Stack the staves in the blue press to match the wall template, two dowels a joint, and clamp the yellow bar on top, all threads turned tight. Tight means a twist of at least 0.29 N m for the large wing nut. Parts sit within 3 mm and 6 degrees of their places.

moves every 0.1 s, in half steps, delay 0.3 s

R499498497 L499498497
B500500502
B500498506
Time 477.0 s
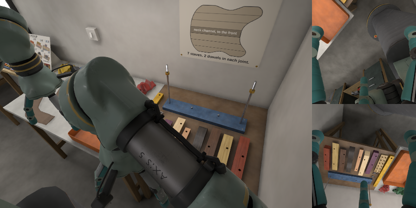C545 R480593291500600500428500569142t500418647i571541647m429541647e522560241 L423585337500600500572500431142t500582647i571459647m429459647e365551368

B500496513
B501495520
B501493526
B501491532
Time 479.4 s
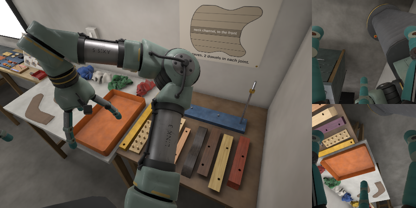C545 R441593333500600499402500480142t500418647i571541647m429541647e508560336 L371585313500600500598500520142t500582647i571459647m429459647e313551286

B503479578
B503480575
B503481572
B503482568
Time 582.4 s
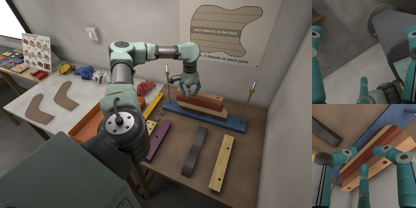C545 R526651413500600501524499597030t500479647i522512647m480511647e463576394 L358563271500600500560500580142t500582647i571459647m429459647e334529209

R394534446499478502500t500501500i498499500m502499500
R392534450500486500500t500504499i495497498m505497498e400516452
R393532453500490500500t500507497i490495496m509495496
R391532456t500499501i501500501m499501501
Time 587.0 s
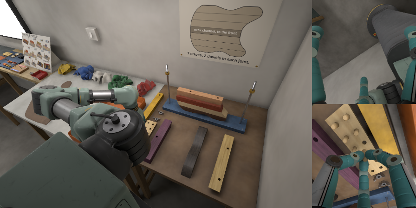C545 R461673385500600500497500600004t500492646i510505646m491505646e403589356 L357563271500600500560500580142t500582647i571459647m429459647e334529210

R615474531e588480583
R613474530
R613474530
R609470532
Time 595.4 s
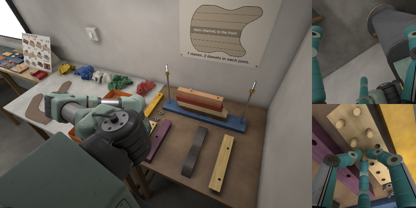C545 R466686381500600500497500600008t500488647i511506647m490506647e407598358 L358563271500600500560500580142t500582647i571459647m429459647e334529210

R503484499
R503458499
R517436503500496500500
R541428506500488500500
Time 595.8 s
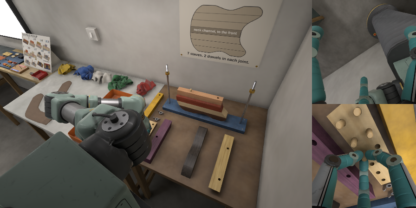C545 R466686381500600500497500600004t500490646i509505646m491505646e407598358 L358563271500600500560500580142t500582647i571459647m429459647e334529210

R572434514500480500500
R594448518499472502500e570456581
R608460522499468502500
R613466523500466500500
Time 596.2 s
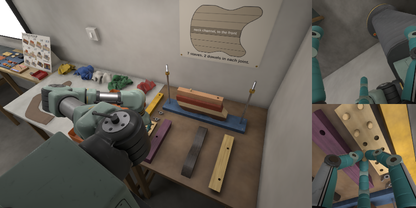C545 R469676382500600500493500600004t500490646i509505646m491505646e408590362 L357563271500600500560500580142t500582647i571459647m429459647e334529210

R612464520500464500500
R611464519500464500500
R611464519500466500500
R611464522501468498500
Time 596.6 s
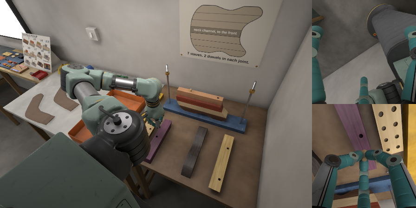C545 R487668386500600500474500597004t500490646i509505646m491505646e424583378 L358563271500600500560500580142t500582647i571459647m429459647e334529210

R609462525501470498500e598472539
R608462527501472498500e597472529
R606462530500476500500e596472524
R607464533500480500500e597480518
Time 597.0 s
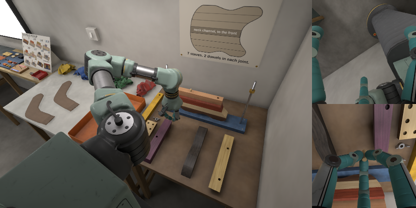C545 R508662390499600500453500588004t500490646i509505646m491505646e444578389 L358563271500600500560500580142t500582647i571459647m429459647e334529210

R604462536500482500500e596482512
R603462538501484498500
R602462540501486498500
R601462542503488499500
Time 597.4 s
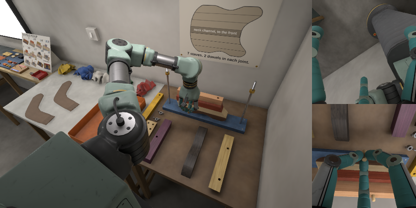C545 R528655396499600499439500580004t500490646i509505646m491505646e463573394 L358563271500600500560500580142t500582647i571459647m429459647e334529210

R601462542503488499500
R600462541501488498500
R583476533501490498500
R557498521
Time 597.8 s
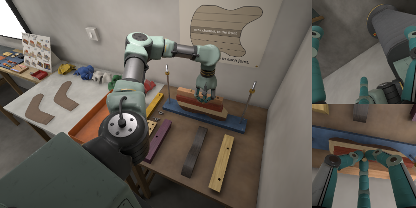C545 R548649405500600499432500573004t500490646i509505646m491505646e482571395 L358563271500600500560500580142t500582647i571459647m429459647e334529210

R530512512
R511508505502498501500
hold
hold
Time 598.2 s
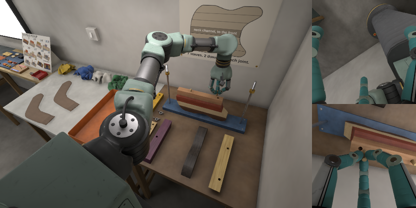C545 R564645411500600499427500569004t500490646i509505646m491505646e498572393 L358563271499600500560500580142t500582647i571459647m429459647e334529209

R500498496501500498500
hold
hold
hold
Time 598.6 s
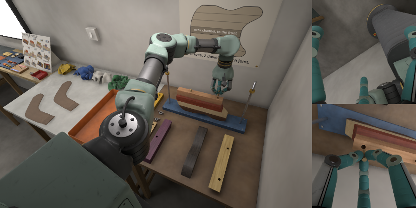C545 R565646412499600500427500568004t500490646i509505646m491505646e500572392 L358563271500600500560500580142t500582647i571459647m429459647e334529209

R500506496
R501514494
R501520494
R501520494
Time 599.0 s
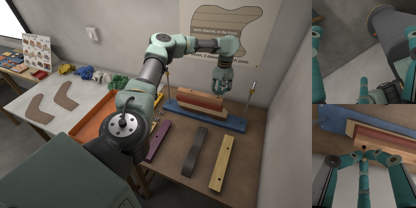C545 R565646412500600500427500568004t500490646i509505646m491505646e500573392 L358563271500600500560500580142t500582647i571459647m429459647e334529209

hold
hold
R499498497
hold
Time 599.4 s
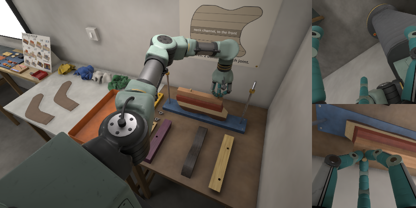C545 R565651412500600500427500568004t500490646i509505646m491505646e500574392 L358563271500600500560500580142t500582647i571459647m429459647e334529209

hold
hold
R501506498
R501516498t500509496i489494494m512494494
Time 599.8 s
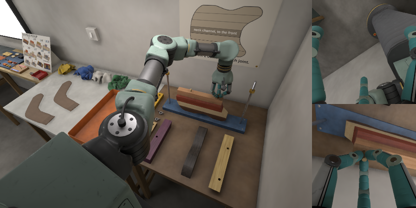C545 R565651412500600500427500568004t500490646i509505646m491505646e500574392 L358563271500600500560500580142t500582647i571459647m429459647e334529209

R501514498t500503498i496498498m504498498
Rt500499500i501500500m499500500
R499498497t500498500i502501500m498501500
Rt500497500i502501500m497501500
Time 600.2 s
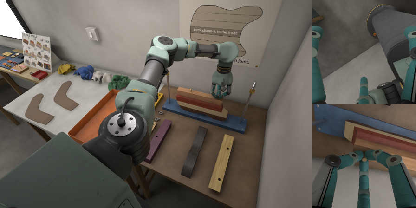C545 R565653412500600500427500568005t500490646i510505646m491505646e501575392 L358563271500600500560500580142t500582647i571459647m429459647e334529209

Ri502501500m498501500
hold
Rm499501500
R500494496t500497500i504502500m496503500
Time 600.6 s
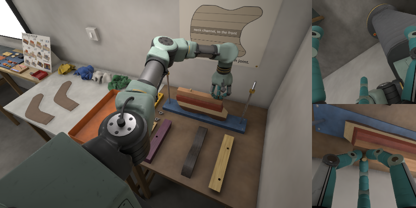C545 R565653412500600500427500568009t500487646i512506646m489506646e501576392 L358563271500600500560500580142t500582647i571459647m429459647e334529209

R494474494t500495500i505503500m495504500
R483454489t500494501i505503501m495503501
R448458477500496500500t500488501i510506501m490506501
R414476463500492500500t500482501i516509501m484509501
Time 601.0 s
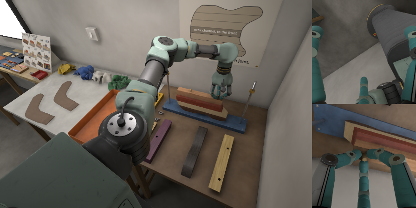C545 R565653412500600500427500568014t500485646i514507646m487507646e501575392 L358563271500600500560500580142t500582647i571459647m429459647e334529210

R391494456500490500500t500477500i520512500m480512500
R385500454499492502500
R387508454499492502500
R389514455499490502500m496502500
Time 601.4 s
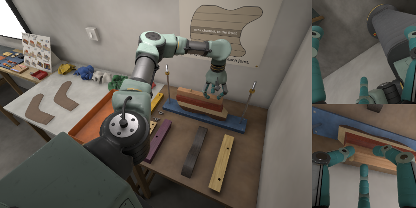C545 R554647408500600500425500566045t500469647i526515647m474515647e490571394 L358563271499600500560500580142t500582647i571459647m429459647e334529209

R390522453499490502500
R390526453500490500500
R392532454500492500500e399506480
R394538455500492500500e400514476
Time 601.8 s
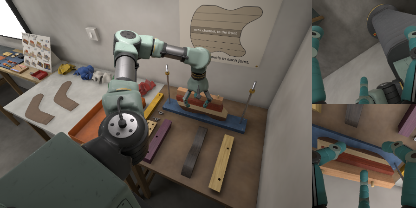C545 R533650399500600500421500561072t500456647i538522647m462522647e470567394 L358563271500600500560500580142t500582647i571459647m429459647e334529210

R395542456499492502500e406518473
R395544456499490502500
R395544456499490502500
R398544456500490500500
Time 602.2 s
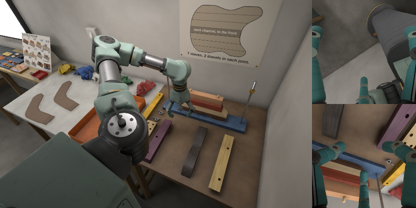C545 R512656391500600501418500557072t500456647i538522647m462522647e451568391 L358563271499600500560500580142t500582647i571459647m429459647e334529210

R403544459500492500500
R413544462500492500500
R439546474
R467544484e469538474
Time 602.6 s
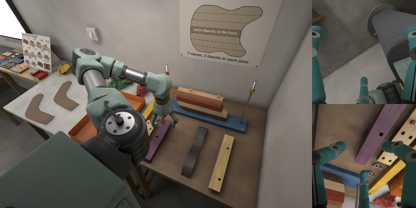C545 R493665383500600500414500551072t500456647i538522647m462522647e433574384 L358563271499600500560500580142t500582647i571459647m429459647e334529210

R490530494
hold
R503502499
hold
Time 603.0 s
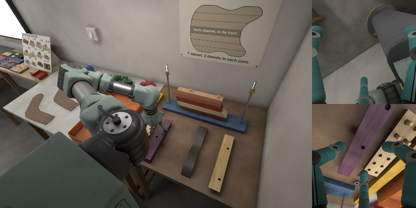C545 R482674379500600500413500549072t500456647i538522647m462522647e420582375 L357563271500600500560500580142t500582647i571459647m429459647e334529210

hold
R498514499500498500500
R498532499500496500500
R498548499
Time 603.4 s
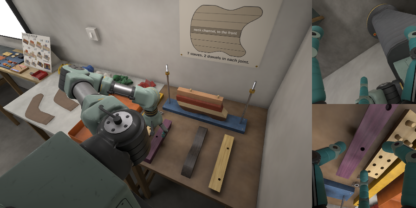C545 R482675379500600500413500549072t500456647i538522647m462522647e420584375 L358563271499600500560500580142t500582647i571459647m429459647e334529210

R500554500500498500500
R500550500
R501538498
R501522498
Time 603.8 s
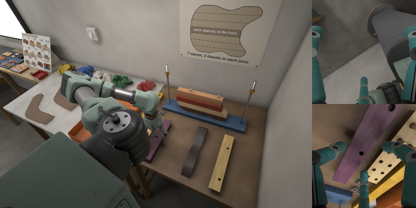C545 R481682379500600500412500547072t500456647i538522647m462522647e420589374 L358563271500600500560500580142t500582647i571459647m429459647e334529210

R501510498t500504500i496498500m504498500
R501504498t500512500i490494500m510494500
Rt500506500i496498500m504498500e501494503
Rt500503499i496498499m504497499
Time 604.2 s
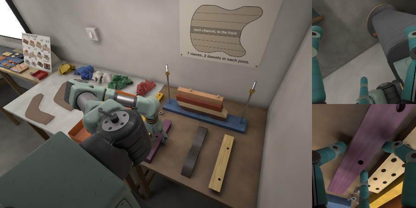C545 R481689379500600500412500547072t500456647i538522647m462522647e420597372 L358563271500600500560500580142t500582647i571459647m429459647e334529210

Rt500507498i492494497m508494497
Rt500512496i486490495m514490495
Ri488491496
Rt500517496i489490497m511490496
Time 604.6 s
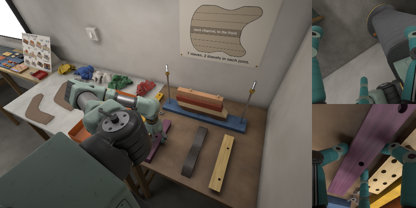C545 R481689379500600500412500547060t500461647i532520646m468519647e421596373 L358563271500600500560500580142t500582647i571459647m429459647e334529210

R502492497i493490498m507490497
R502470497t500516496i495490498m505489497
R506442499i496489497
R521418501500510500500
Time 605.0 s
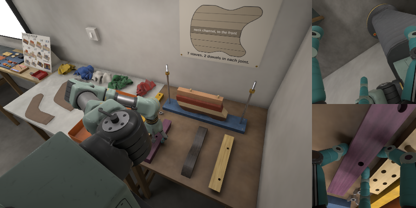C545 R481689379500600500412500547049t500462646i524518645m476518645e421596373 L358563271500600500560500580142t500582647i571459647m429459647e334529210

R539406501500522500500i496488497m504488498
R557414500499534502500
R568426500499540502500i497488498m503488498
R575434500500544500500e566446541 Le498502503
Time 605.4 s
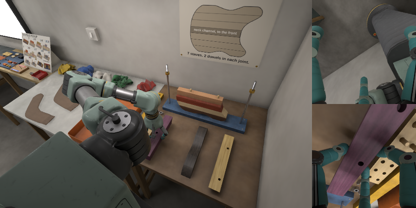C545 R483679379500600500414500550049t500462647i524517645m476517645e421589375 L358563271500600500560500580142t500582647i571459647m429459647e334529210

R575434500500544500500i498488497m502487497e567444537
R574434501500544500500
R573436503500544500500
R572438505501544498500i500488498m501488498
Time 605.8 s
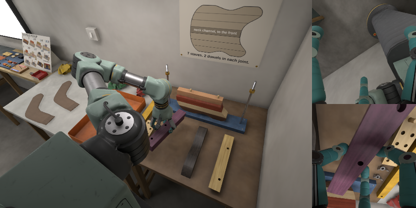C545 R496665380500600500430500571049t500461647i525517645m476516645e432577383 L358563271500600500560500580142t500582647i571459647m429459647e334529210

R570442508501544498500
R568448519500544500500
R565454531500544500500
R561462545500544500500
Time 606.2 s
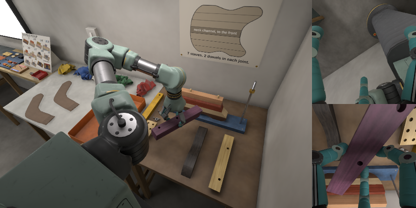C545 R509654381500600500453500588049t500460647i525516645m475515645e445568389 L358563271500600500560500580142t500582647i571459647m429459647e334529210

R557470556500544500500
R553478566500544500500
R552482572501544498500e539522510
R551484577501544498500e537524509
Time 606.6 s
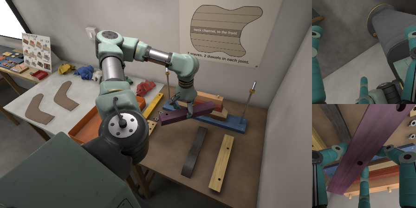C545 R521646388499600500480500598049t500460647i525515645m476515645e455565392 L358563271499600500560500580142t500582647i571459647m429459647e334529210

R551484577501544498500e544524509
R551484577500544500500
R550482575500544500500
R548484574500542500500
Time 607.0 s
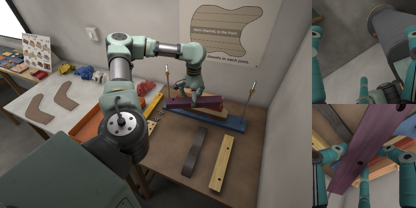C545 R531644402500600500509500600049t500460647i525516645m476515645e463568394 L358563271499600500560500580142t500582647i571459647m429459647e333529210

R546488571503540499500
R536502553503530499500
R522514533503520499500
R509514512
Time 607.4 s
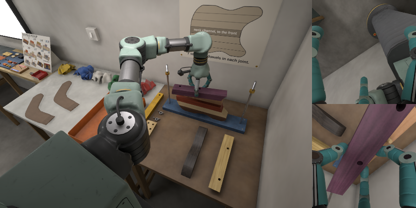C545 R540642417499600499536501593049t500460647i525515645m476515645e474574395 L358563271499600500560500580142t500582647i571459647m429459647e333529210

R503504502
hold
hold
R500496496
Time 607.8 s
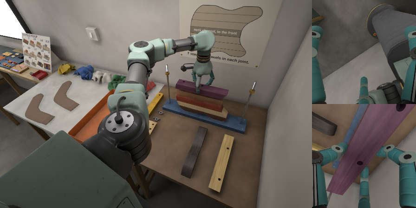C545 R544644424500600500547500588049t500460647i525515645m476515645e481578395 L358563271499600500560500580142t500582647i571459647m429459647e333529209

hold
R502498497500502500500
R504498498
R502502497
R502506497
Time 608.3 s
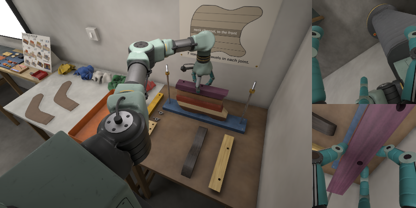C545 R544644424500600500547500588049t500460647i525515645m476515645e481579395 L358563271500600500560500580142t500582647i571459647m429459647e333529209

R500508496
R499508497
R499504497
hold
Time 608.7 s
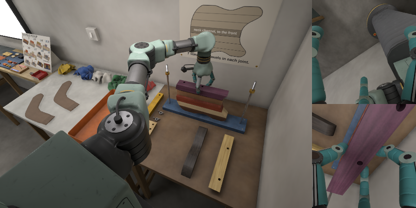C545 R545646424500600500547500588049t500460647i525515645m476515645e482580395 L358563271499600500560500580142t500582647i571459647m429459647e333529210

hold
hold
hold
hold
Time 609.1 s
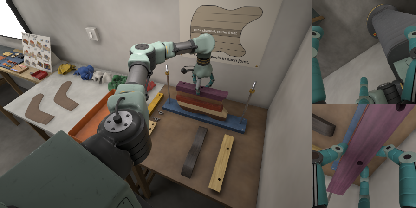C545 R545647424500600500547500588049t500460647i525515645m476515645e482581395 L358563271500600500560500580142t500582647i571459647m429459647e333529209

hold
R498494496
hold
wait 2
R502504497
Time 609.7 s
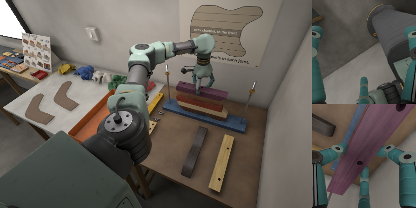C545 R545647424500600500547500588049t500460647i525515645m476515645e482581395 L358563271499600500560500580142t500582647i571459647m429459647e333529209

R502516497t500514497i500492499m503495499
R505514496t500505499i500497500m500497500
Rt500499500i501500500m499500500
Rt500498500i502501500m497500500
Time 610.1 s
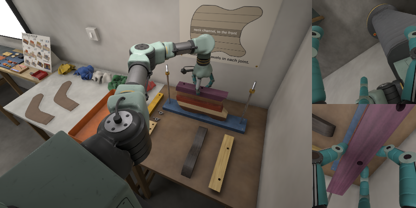C545 R545648424500600500547500588049t500460647i525516645m476515645e481581395 L358563271500600500560500580142t500582647i571459647m429459647e333529209

R500498496t500497500i503501500m496501500
hold
Rt500499500
R499496497t500502500
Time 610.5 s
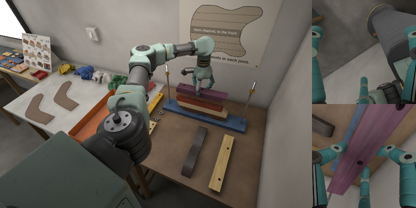C545 R545650424500600500547500588053t500457647i526517645m475517646e482582395 L358563271500600500560500580142t500582647i571459647m429459647e333529210

R499492497t500499500i505503500m495502500
R499470497t500496500i511506501m488506501
R497448493500498500500t500505500i498498501m502497501
R478442470500488500500t500512500i491494501m509494501
R458454443500476500500t500513500i490493500m510493500e436452500
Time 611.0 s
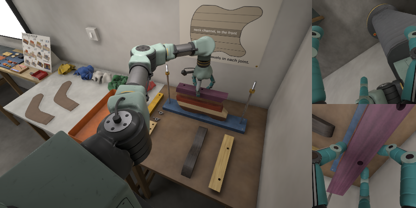C545 R545650424500600500547500588058t500457647i529518646m471518646e482582395 L358563271499600500560500580142t500582647i571459647m429459647e333529210

R440474423500466500500t500513500i490493500m511493500e415452497
R431490415500462500500t500513500i490493500m510494500
R422504417499460502500t500513500i495497500m505497500
R419512422499458502500t500506500i495497500m505497500
